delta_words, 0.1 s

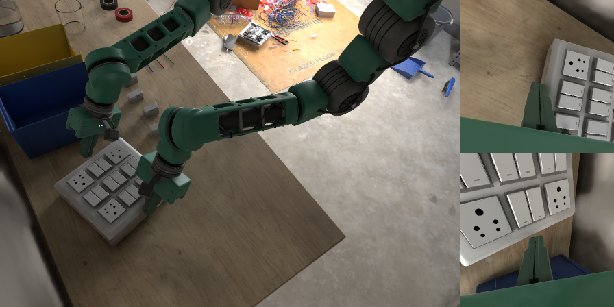R -267 733 454, -31 88 -37, -56 -48 -67, 0. L -96 732 313, -30 88 -38, -77 1 64, 0. Camera 783, 11 82 56, 99 -13 0

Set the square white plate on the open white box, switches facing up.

R left 3 up 13 near 2 tipaway 0 L up 12 near 2 tipaway 0
